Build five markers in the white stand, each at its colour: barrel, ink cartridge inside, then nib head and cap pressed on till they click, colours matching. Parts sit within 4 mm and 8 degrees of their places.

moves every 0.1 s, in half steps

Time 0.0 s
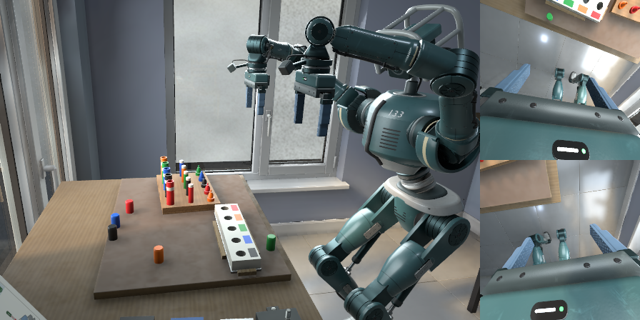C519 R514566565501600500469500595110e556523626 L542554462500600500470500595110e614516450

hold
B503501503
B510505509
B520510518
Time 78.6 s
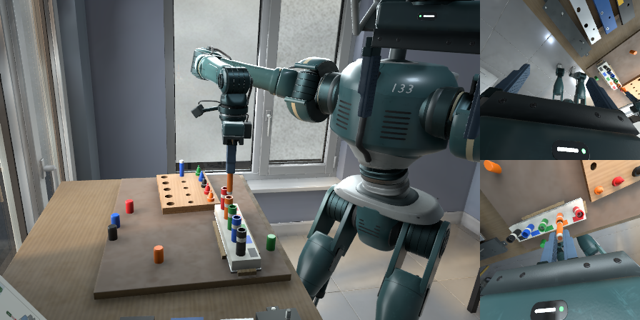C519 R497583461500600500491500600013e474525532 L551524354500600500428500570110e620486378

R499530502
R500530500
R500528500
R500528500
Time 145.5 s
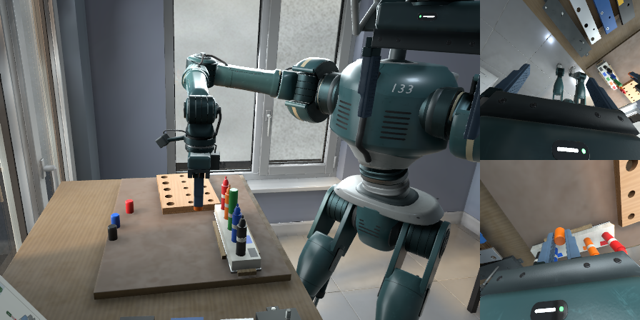C519 R482594444500600500491500600020e472528518 L551524354500600500428500570110e620487378

R559440563
R559444563
R553460558
R545478549
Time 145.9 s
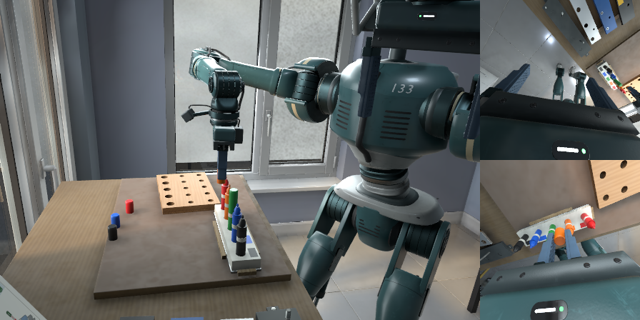C519 R493583457499600500491500600020e474525529 L551523354500600500428500570110e620487378

R530502530
R513520513
R503522503
R500512500
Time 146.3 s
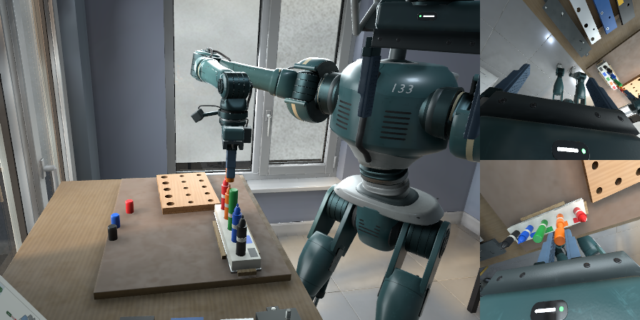C519 R497585461500600501491499600020e474526532 L551524354500600500428500570110e620487378

R500504500
hold
hold
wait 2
R502518501
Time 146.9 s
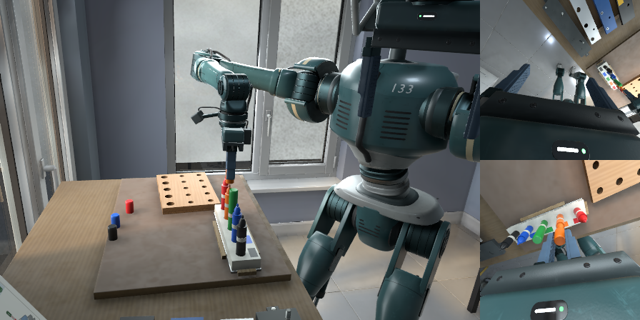C519 R497586461500600500491500600020e474527532 L551524354500600500428500570110e620487378

R502534501e497506503
R500538503e498510499
R500532500e498508496
R500530500e498510496
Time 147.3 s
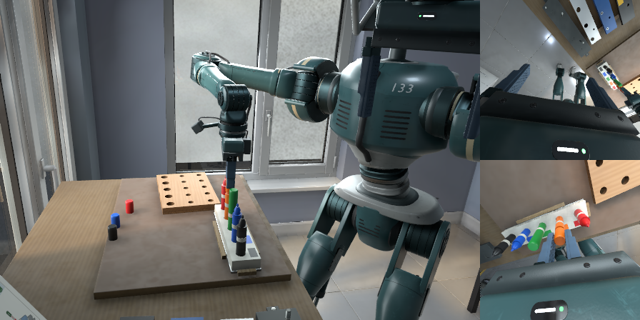C519 R498592461500600501491499600020e474528531 L551524354500600500428500570110e620486378

R498530499e498508496
R500532500
R500538503
R499540504
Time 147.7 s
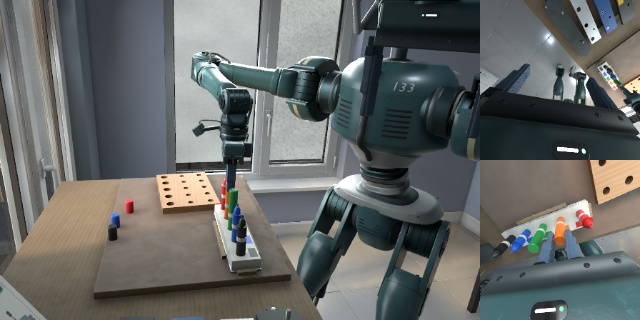C519 R498593460499600500491500600020e473528531 L552523354500600500428500570110e620486378

R499536504
R499520504
R499502504
R500500503500500497500
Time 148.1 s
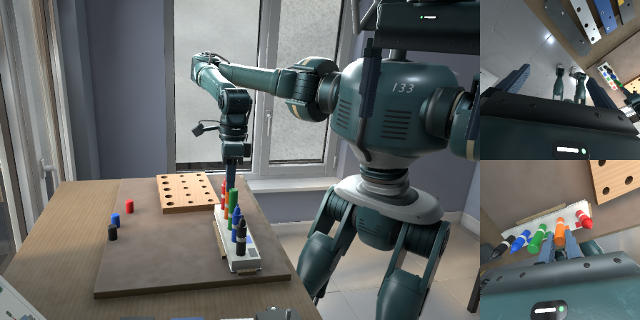C519 R497594461499600500491500600020e474529531 L551524354500600500428500570110e620486378

R502500501
hold
hold
R500500500501500498515
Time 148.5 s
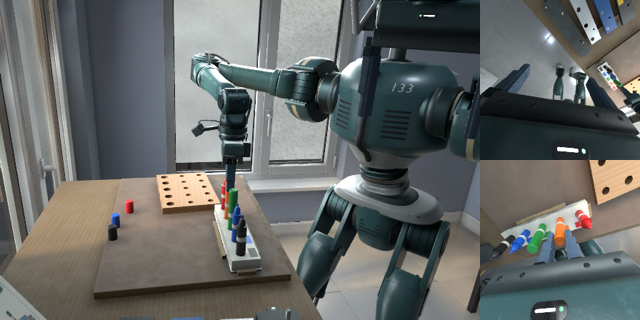C519 R497594461500600500491500600020e474529532 L551523354500600500428500570110e620486378

hold
R502500501500500500500
hold
R500496500
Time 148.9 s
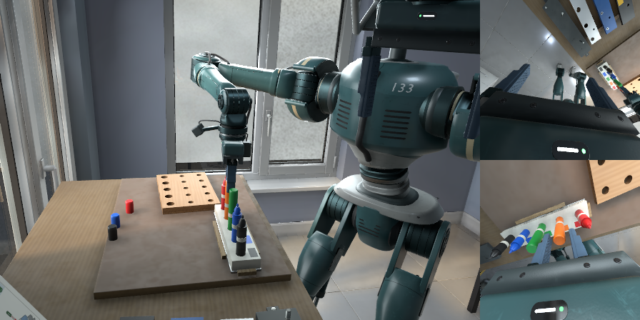C519 R498594461500600500491500600035e474529532 L551523354500600500428500570110e620486378

R498478499
R494456498
R470446493
R442454485
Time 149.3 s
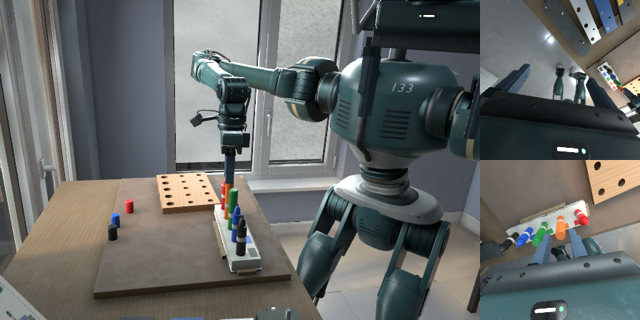C519 R495586460500600500491500600035e474527532 L551523354500600500428500570110e620486378

R416484479
R403516473e497500487
R397536474
R397540474
